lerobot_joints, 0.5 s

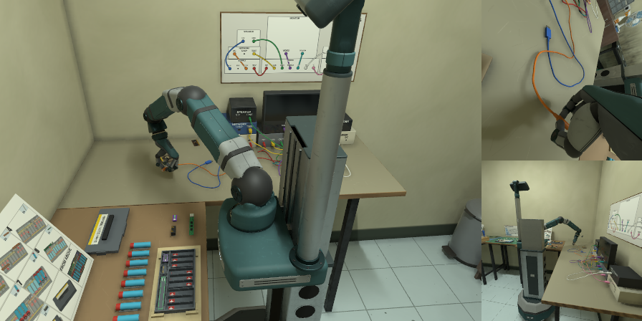R joints 59 57 66 85 132, 358 -462 862, 38 23 -89, -90 33 -30, 0, tips 18 36 105, 19 56 107, 7 46 62. Torso joints 606. Base. Camera 189 765 1633, -11 -85 -51, -99 11 2
{"j1.pos": 58.8, "j2.pos": 56.7, "j3.pos": 65.6, "j4.pos": 84.5, "j5.pos": 132.0, "grip.pos": 0, "thumb_x.pos": 18.2, "thumb_y.pos": 36.0, "thumb_z.pos": 105.2, "index_x.pos": 18.6, "index_y.pos": 55.8, "index_z.pos": 107.5, "middle_x.pos": 6.5, "middle_y.pos": 45.6, "middle_z.pos": 62.2, "t1.pos": 606.1, "forward.pos": 0.0, "left.pos": 0.0, "turn_left.pos": 0.0}

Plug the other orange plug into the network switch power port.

{"j1.pos": 62.4, "j2.pos": 36.8, "j3.pos": 98.0, "j4.pos": 47.1, "j5.pos": 75.3, "grip.pos": 0, "thumb_x.pos": 19.9, "thumb_y.pos": 51.3, "thumb_z.pos": 98.1, "index_x.pos": 21.9, "index_y.pos": 41.1, "index_z.pos": 98.0, "middle_x.pos": 6.5, "middle_y.pos": 45.3, "middle_z.pos": 62.9, "t1.pos": 606.1, "forward.pos": 0.1, "left.pos": 0.0, "turn_left.pos": 0.0}
